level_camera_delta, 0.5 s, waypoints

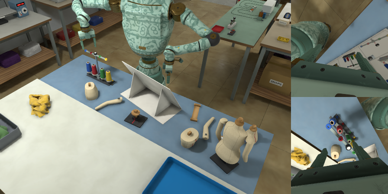R -424 844 1539, 4 100 -8, 91 0 42, 80. L 165 1002 1367, 0 100 0, -9 0 -100, 110. Base. Camera 1135, 0 66 75, 100 0 0

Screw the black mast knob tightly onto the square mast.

R422533568483501492530 L500500500500500500501 B500500500
